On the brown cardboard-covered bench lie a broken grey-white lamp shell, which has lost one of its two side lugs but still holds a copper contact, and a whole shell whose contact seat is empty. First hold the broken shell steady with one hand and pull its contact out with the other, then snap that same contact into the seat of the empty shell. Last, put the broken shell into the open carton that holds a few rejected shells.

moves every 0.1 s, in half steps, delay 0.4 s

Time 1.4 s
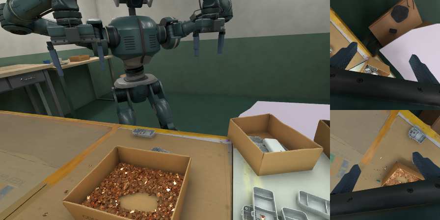C525 R433522379500600501590499544110e367478414 L543521429500600500590500544110e576478495

hold
R500506500 L500506500
R500518500e500518500 L500518500e500518500
R500534500e500536500 L500534500e500536500
R500548500e500546500 L500548500e500548500
R500554500e498548499 L500556500e502550501
R500550500e500544500 L500550500e500544500
R500546500e500544500 L500546500e500544500
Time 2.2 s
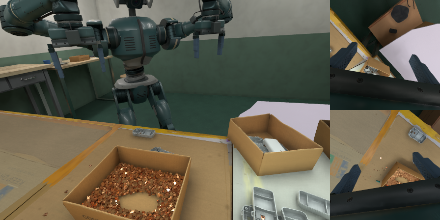C525 R433525379500600501590499544110e367479414 L543524429500600500590500544110e576479495

R500544500e500544500 L500542500e500544500
R500538500e500542500 L500538500e500542500
R500526500e502536501 L500524500e498532499
hold
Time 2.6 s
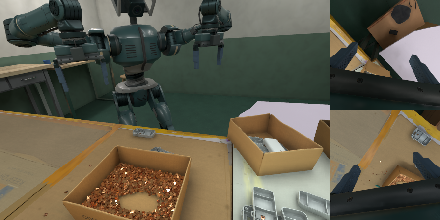C525 R433535379500600501590499544110e367489414 L543534429500600500590500544110e576489496

hold
hold
hold
hold
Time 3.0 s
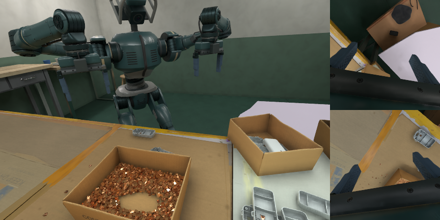C525 R433542379500600501590499544110e367498414 L543541429500600500590500544110e576497495

R511506501498516499496 L484506500507486504493
R521512503497530498493 L469512503512472507485
R526516503495538497500 L460514502516466509500
R526516503494538499496 L460512502515466511488
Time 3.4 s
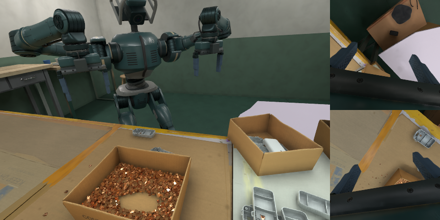C525 R433542379500600501590499544110e367498414 L543541429500600500590500544110e576498495

R528514504494538499500 L459510500515464513500
R530514503496538500497 L459512500513464514493
R530512503496538500500 L459512500513466514500
R530512503496538500496e523488492 L458512502513466514492
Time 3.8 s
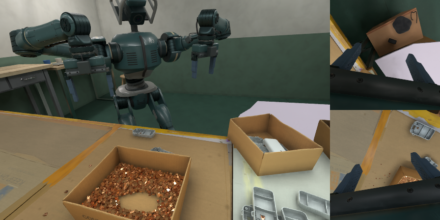C525 R437544380501600498597499524100e369498413 L537543429494600508580500560091e574498492

R530512503494538499500 L457512499512466516500
R529510505494538499497 L457512499509466517493
R529510505496538500500 L458510497507464516500
R530512503495538502496 L458510497507464516492
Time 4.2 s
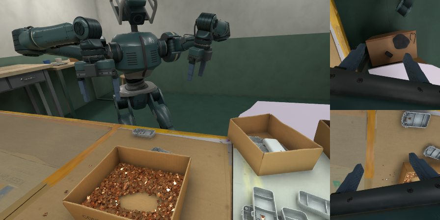C525 R443547380500600494600500497093e373498411 L528545429482597515562500578076e572500488

R530512503495538502500 L458510497506466517500e506512506
R529512505495538502497 L459510495505466519493e509510512
R529510505496538503500 L459510495505466519500
R531510506496538503496 L459510495504466518492
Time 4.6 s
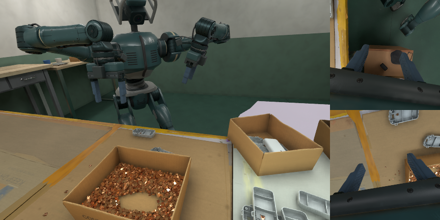C525 R449549381497600491595500470086e378496410 L519548429467593514540500592061e572503487

R529512505496538503500 L459510495501466519500
R528512507496538503496e540490495 L460510494501464519500
R529512505496538503500 L460510494501466519500
R528512504495538504497 L460510494498466520500
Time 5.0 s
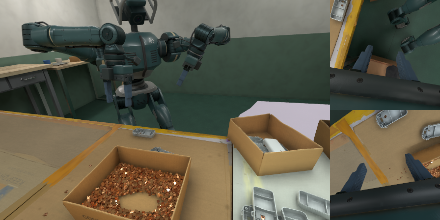C525 R455552382492599489584500445079e386494407 L510550428453588508516499599046e573505488

R527514506495538504500 L458510493496466519500
R526512508496538503500 L461510492496464519497
R525512505498538503500 L462508490495464518500
R525514505498538503500 L464510491495464518500
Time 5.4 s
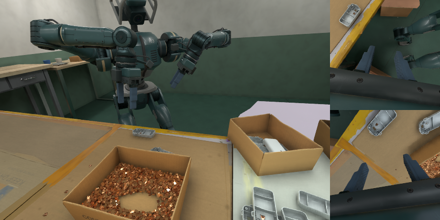C525 R462554383487599489565500424071e394493406 L502552427441581495491500600042e576509491

R524516507497538505500 L462510490493466517500
R521516507497538505500 L462510490491466516500e499484502
R519516506500538504500 L462508490491468516500
R519518506500538504500 L461510492492472514500
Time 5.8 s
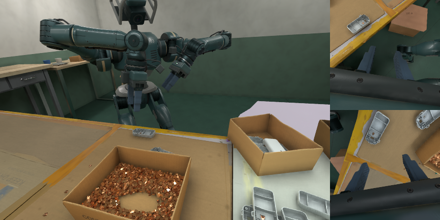C525 R467557384481598491542500409071e403493405 L494554425435572477466500594039e578511495

R518520505500538504500 L457512494495484509500
R516520504500536504500e533506503 L460512498
R516520504500536504500 L475508500
R515520506500538504500 L491502500
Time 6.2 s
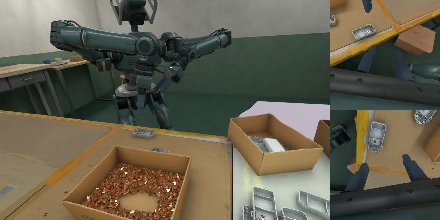C525 R471560386475597496515500401071e412495405 L486556423435562457445500584039e578509495

R512524507500536504500
R511528504501532503500
R508536502501520503500 L500500500
R506538501
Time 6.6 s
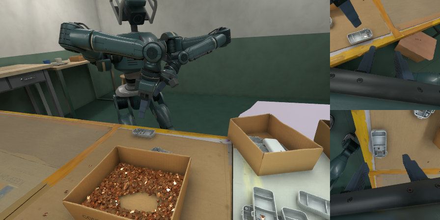C525 R475564387472596504488500401071e419496405 L479558423435560453442500581039e575507490

R504526500
hold
R500500500
hold
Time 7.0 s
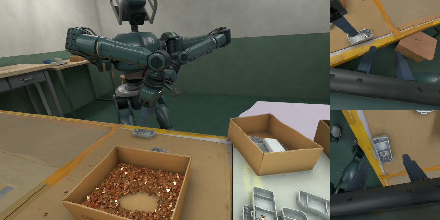C525 R477571388470595510469500405071e423501405 L479558423435560453442500581039e574507490

R499504502501500498494
R495528504
R492554507501500498495
R489562508
R490552506501500498500
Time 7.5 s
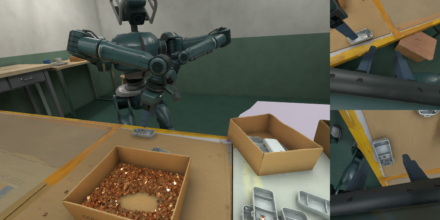C525 R477573388470595509470500405071e424502405 L479558423435560453442500581039e574507490

R491540504
R491532504
R495518502
hold
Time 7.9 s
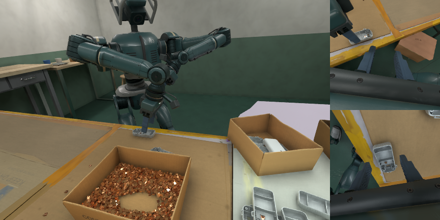C525 R476582389471595510470501405061e423507404 L479558423435560453442500581039e574507490

hold
hold
R500500500500500500460
R500500500500500500460
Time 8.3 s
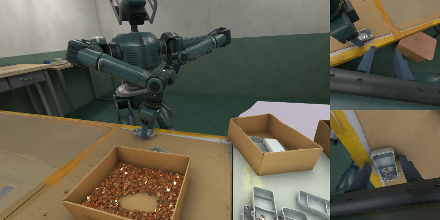C525 R474588390472595510470501405061e422510403 L479558423435560453442500581039e574507490

R500500500500500500460
R500500500500500500460
R500500500500500500460
R500500500500500500490
R500500500500500500490
R500500500500500500490
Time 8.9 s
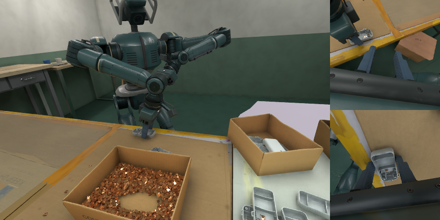C525 R474588390472595510470501405042e422510403 L479558423435560453442500581039e574507490

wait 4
R500498500500516500500
R499494502500532500500
R496494503500540500500
R495496502502540501500
R495496502502538501500
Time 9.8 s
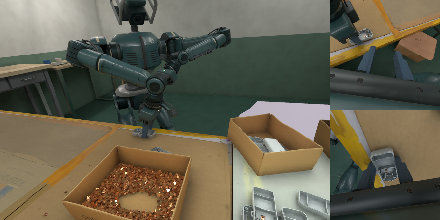C525 R474588390472595510469501405040e422510403 L479558423435560453442500581039e574507490

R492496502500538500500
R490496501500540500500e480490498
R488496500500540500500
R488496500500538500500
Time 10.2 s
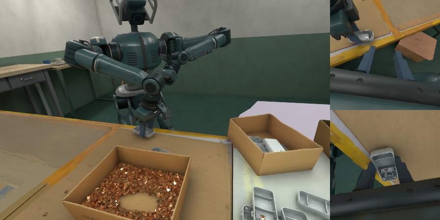C525 R473587390475595519444502417040e420510403 L479558423435560453442500581039e574507490

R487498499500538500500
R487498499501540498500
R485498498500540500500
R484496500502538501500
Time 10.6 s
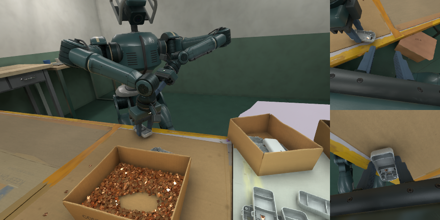C525 R471586390481595525423501437041e416509402 L479558423435560453442500581039e574507490

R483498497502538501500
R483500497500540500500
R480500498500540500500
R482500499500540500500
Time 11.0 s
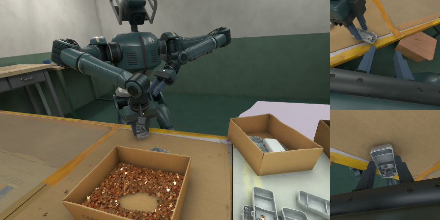C525 R468586390489595529408501461041e410509402 L479558423435560453442500581039e575507490

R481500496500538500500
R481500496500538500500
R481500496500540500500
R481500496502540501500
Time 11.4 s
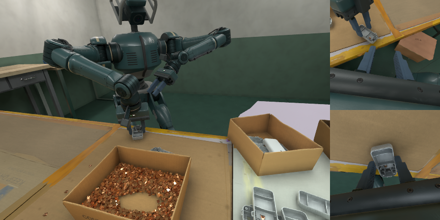C525 R465586390497595532401501489041e403508402 L479558423435560453442500581039e574507490

R481500496503538499500
R481502496501538498500e466490508
R483502497500540500500
R484502496499540502500
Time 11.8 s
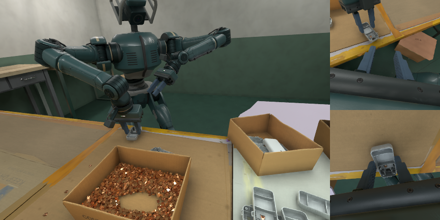C525 R461586389506595531401501517040e395507403 L479558423435560453442500581039e574507490

R484502496500538500500 L496502495500500500490
R482504495500538500500 L471514479
R484506496502538501500 L442528460500500500486e458516435
R487506495502540501500 L425538449e442528419
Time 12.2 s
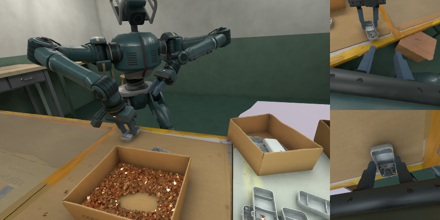C525 R457586389515595529410501544040e388506404 L479558423435560453442500581039e574507490

R486508497502538501500e467512509 L426540447500498500489e439540429
R481514496500530500500e467522509 L436546446e440542439
R479520497500522500500 L446552445
R481528501501512503500 L459548450
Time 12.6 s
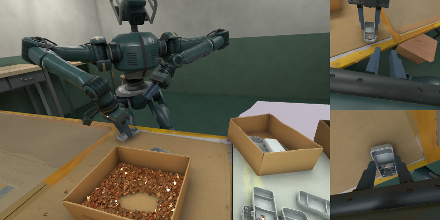C525 R454586387522595524426500567040e381505406 L471562417435560454442500581019e570509483

R483538506 L468546459
R482548511 L477538467
R479558513 L482530471
R479556513 L489520482
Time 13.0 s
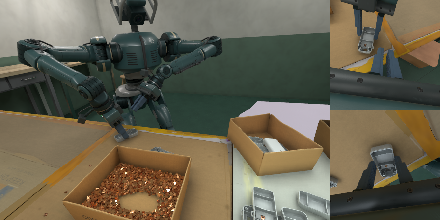C525 R452586387528594519441502581040e375507408 L458571406435560453441500581009e558517469

hold
R487538511502498505490
R488538509500498504490
R488538509502498505490
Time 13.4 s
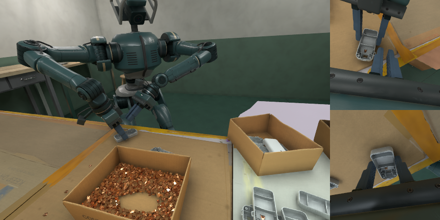C525 R451589387529594517442503581041e373508409 L454578400435560453441500581009e550522464

hold
hold
hold
hold
L500502496
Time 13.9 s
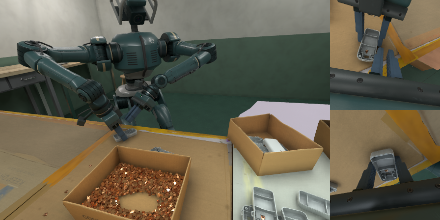C525 R451589387528594519442501582040e374508409 L453579400435560453441500581009e550523463

hold
hold
L499502497
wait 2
L502504485498500499500
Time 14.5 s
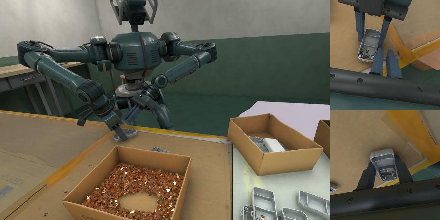C525 R451589387528594519442501582040e374508409 L454579400436560453441500581009e550523463

L505508471495502497500
L506510464495502497500
L507510467496502495500e482484487
Re501510498 L508508465494500494500e482486487
L507508467494500494500
L503510479497500498500
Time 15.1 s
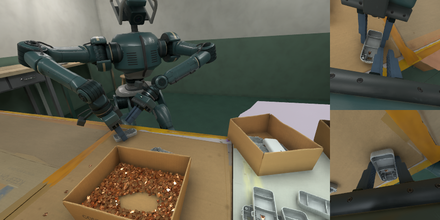C525 R451589387528594519442501582040e374508409 L454579397436560452441502581009e548523463

L499518490
L497516494
L496516495
L496516495
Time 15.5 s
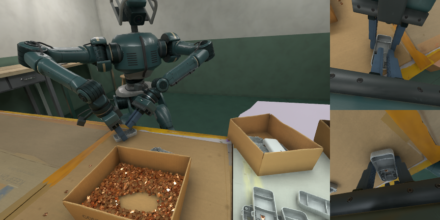C525 R451589387528594519442501582040e374508409 L456580390437560450442508581009e545520461

L496516495
hold
hold
hold
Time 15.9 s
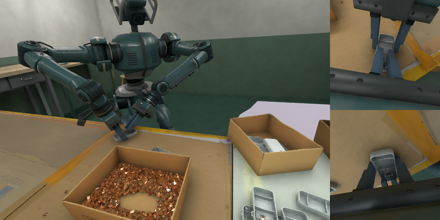C525 R451589387528594519442501582040e374508409 L455584389437560450442508581009e544522460

L501506498
L501512498
L501512498
L498510499
L498508499
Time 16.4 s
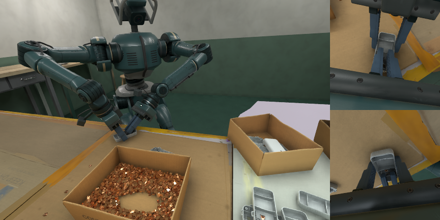C525 R451589387528594519442501582040e374508409 L455585389437560450442508581009e543523460

L499510497500500500503
L503510495
L507508492
L509508489
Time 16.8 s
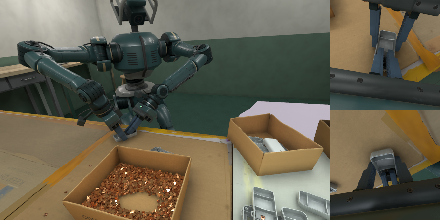C525 R451589387528594519442501582040e374508409 L455587389437560450442508581009e543525460

L512508486
L516510484
L518510480e497490498
hold
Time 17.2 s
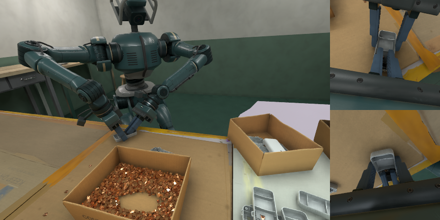C525 R451589387528594519443500582040e374508408 L455587389437559450443508581010e543525460

hold
hold
L520512481
L521514480
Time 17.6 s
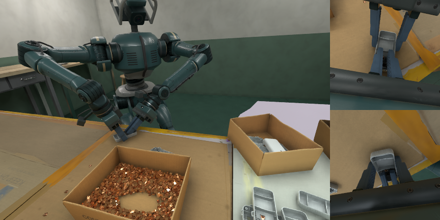C525 R451589387528594519443500582040e374508408 L455587389436559451444507582010e542523460

L519516479
hold
L516516479
hold
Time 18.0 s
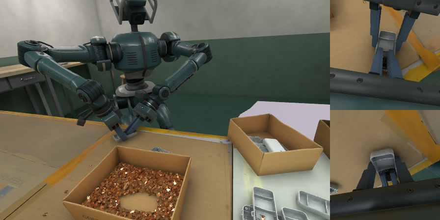C525 R451589387528594519444500583040e374508408 L455587389435558451444507582010e542523459

hold
L520518481504496497500
L521518482
L525520484505494498500
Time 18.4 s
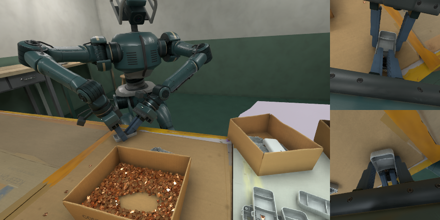C525 R451589387528594519444500583040e374508408 L455587389435558451444507583010e542523460

L527520488505494498500
hold
hold
L528522486
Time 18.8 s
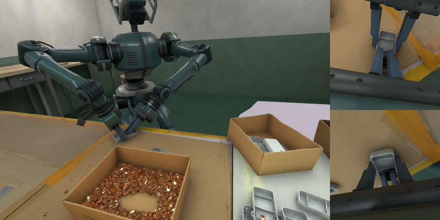C525 R451589387528594519444500583040e374508408 L455587389434558452444506583010e543525460

hold
hold
L527522488504494493490
hold
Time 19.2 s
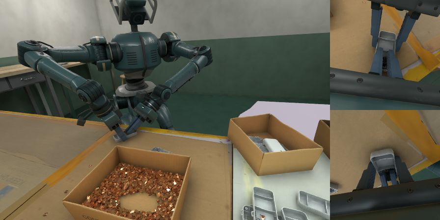C525 R451589387528594519444500583040e374508408 L455587389433557452444504583010e544527461

L525522491
R488538509499496502500
hold
hold
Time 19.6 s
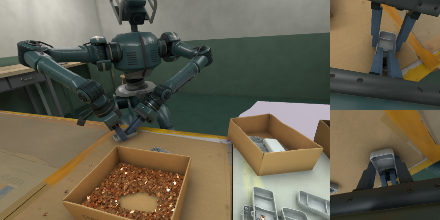C525 R451589387528594519443500582040e374508408 L456587388433557452444505583004e544527461

L514514499
L508508502507496495500
L501500503
L495494504506498497510
L493494505502500497509
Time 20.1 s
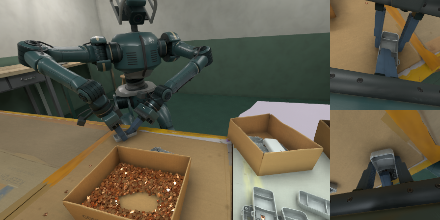C525 R451589387527594519442500582040e374508408 L456587388434557451444505582000e544527461

L493498501497500496500e495486497
L494502499496500495500e497498498
L497502498496500495500e500506500
hold
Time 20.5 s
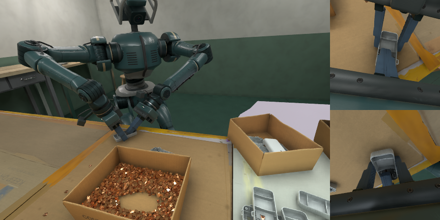C525 R451589387528594519442501581040e374508409 L456586389435559452442503582003e543523460

L500500496
hold
hold
hold
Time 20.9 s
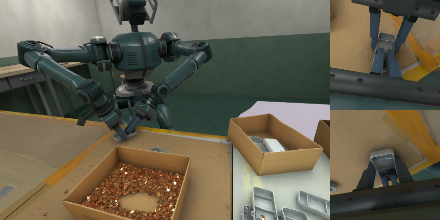C525 R451589387528594518442501581040e374508409 L455585389437560451443507582008e542522459

L499504497
L499506497
hold
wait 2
L500508500
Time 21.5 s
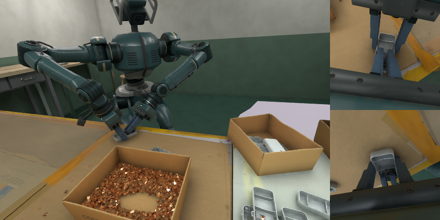C525 R451589387528594518442501581040e374508409 L455585389437560450443508582008e542522459

L500512500
L500512500
L499508497
L499508497
L501508498500498500504
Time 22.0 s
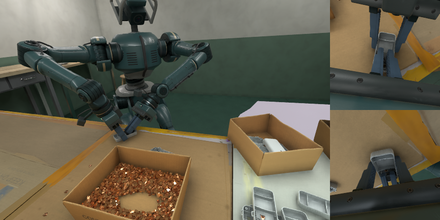C525 R451589387528594518442501581040e374508409 L455586389437560450443508582008e542522459

L503506495
L507506492
L511506488501500498500
L515506486e502500501
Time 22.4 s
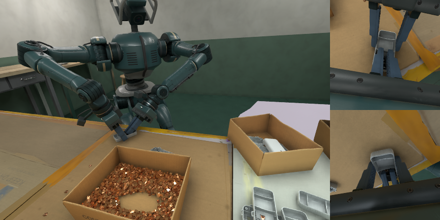C525 R451589387528594518442501581040e374508409 L455587389437559450443508582008e542523459

L517506482e503510502
L521506480e505514503
hold
L521506480
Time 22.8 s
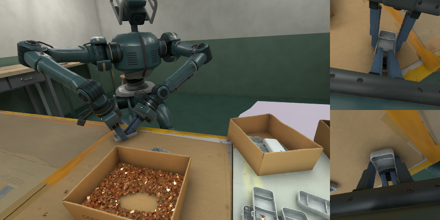C525 R451589387528594518443501582040e374508409 L455587389436559450443507582010e542523459

hold
hold
L513504482
L509502484
